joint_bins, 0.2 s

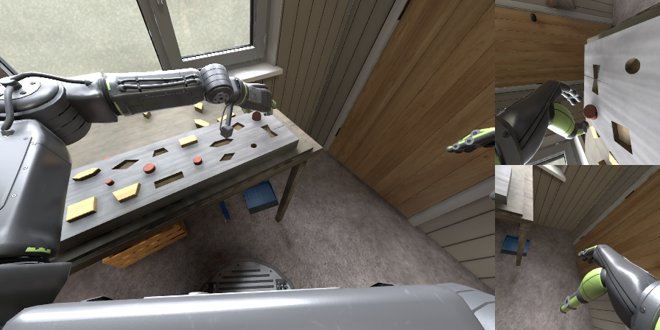R joints 115 113 -75 126 -89 91 -158, 279 -471 160, 1 0 -100, 99 -16 1, 96, tips 15 -12 123, 21 106 124, 4 106 125, -13 107 122, -28 104 102. L joints 101 21 -99 89 72 -34 -25, 594 -58 100, 71 -2 -71, 4 100 0, 44, tips 15 -17 124, 24 -76 126, 6 -77 125, -10 -40 66, -21 -39 60. Torso joints 241. Base. Head -2 51. Camera 96 -5 424, 63 -2 -78, -4 -100 0

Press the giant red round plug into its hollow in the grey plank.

128 128 128 128 128 128 128 255 128 128 128 128 128 128 128 128 128 128 128 128 128 128 128 123 126 127 120 137 133 114 102 128 127 128 128 128 128 128 128 128 128 128 128 128 128 128 128 128 128 128 128 128
